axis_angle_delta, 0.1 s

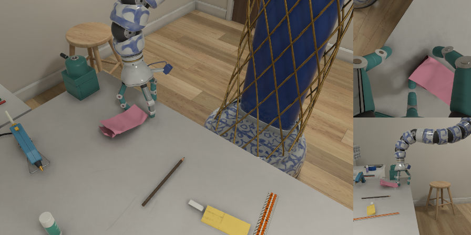R 672 -129 23, -1 18 -98, 99 16 2, 83, tips 0 -50 147, 43 25 147, -43 25 147. Camera 1129 370 618, -56 -46 -69, -64 77 1

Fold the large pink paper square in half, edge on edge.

position: 0.1 -0.1 -0.1; rotation: 0.33 0.87 -0.36 0.7; gripper: 8.3; thumb: 0.0 0.2 0.0; index: -0.2 -0.1 0.0; middle: 0.2 -0.1 0.0
